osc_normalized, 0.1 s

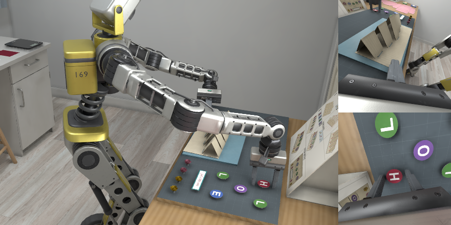R 492 -477 31, 0 0 -100, -89 45 0, 56. L 474 31 51, -32 -82 -47, -93 36 0, 0. Base. Camera -120 -1441 817, 24 86 -44, 97 -26 3

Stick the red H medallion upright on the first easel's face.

[0.000, 0.000, 0.000, 0.000, 0.000, 0.000, 0.34, 0.000, 0.000, 0.000, 0.000, 0.000, 0.000, 1.00, 0.000, 0.000, 0.000]
